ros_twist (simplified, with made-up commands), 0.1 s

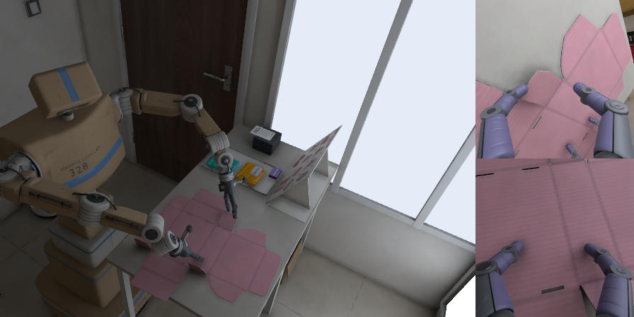R 559 6 17, 10 57 -81, 99 -16 1, 89, tips 0 -54 146, 0 52 146. L 614 226 63, 41 -27 -87, 63 -61 48, 67, tips 0 36 146, 0 -48 147. Base. Camera 1019 -742 1297, -29 69 -66, 88 47 10

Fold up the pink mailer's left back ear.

right_twist: {linear: {x: 0.000, y: 0.000, z: 0.000}, angular: {x: 0.00, y: 0.00, z: 0.00}}
right_gripper: {position: 0.074}
right_thumb: {thumb_x: 0.000, thumb_y: 0.009, thumb_z: 0.004}
right_index: {index_x: 0.000, index_y: 0.000, index_z: 0.000}
left_twist: {linear: {x: 0.001, y: -0.008, z: 0.055}, angular: {x: 0.00, y: 0.00, z: 0.00}}
left_gripper: {position: 0.044}
left_thumb: {thumb_x: 0.000, thumb_y: 0.000, thumb_z: 0.000}
left_index: {index_x: 0.000, index_y: 0.022, index_z: -0.010}
cmd_vel: {linear: {x: 0.000, y: 0.000}, angular: {z: 0.00}}
